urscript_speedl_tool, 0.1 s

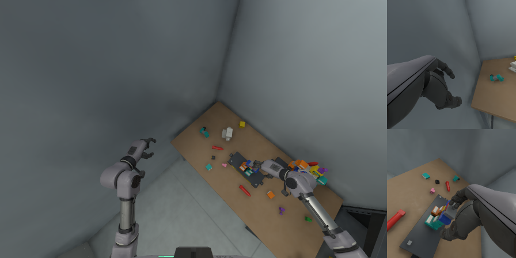R 404 814 85, 0 100 1, -71 -1 71, 65, tips 15 6 125, 24 87 125, 5 87 124, -11 40 66, -27 38 59. L -213 650 185, 29 91 30, -7 33 -94, 31, tips 15 -14 125, 23 -78 126, 5 -44 74, -11 -40 66, -27 -38 60. Base. Head 0 66. Camera 980, 0 91 41, 100 0 0

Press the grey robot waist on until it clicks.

speedl(in_tool([0.004, -0.010, 0.029, 0.09, 0.03, 0.00]), a=5) # right
rq_move(80) # right
set_thumb([0.000, 0.000, 0.000]) # right
set_index([0.000, 0.000, 0.000]) # right
set_middle([0.000, 0.000, 0.000]) # right
set_ring([0.000, 0.000, 0.000]) # right
set_little([0.000, 0.000, 0.000]) # right
speedl(in_tool([0.000, 0.000, 0.000, 0.00, 0.00, 0.00]), a=5) # left
rq_move(170) # left
set_thumb([0.000, 0.000, 0.000]) # left
set_index([0.000, 0.000, 0.000]) # left
set_middle([0.000, 0.000, 0.000]) # left
set_ring([0.000, 0.000, 0.000]) # left
set_little([0.000, 0.000, 0.000]) # left
set_base([0.000, 0.000, 0.00])
set_head([0.00, 0.00])
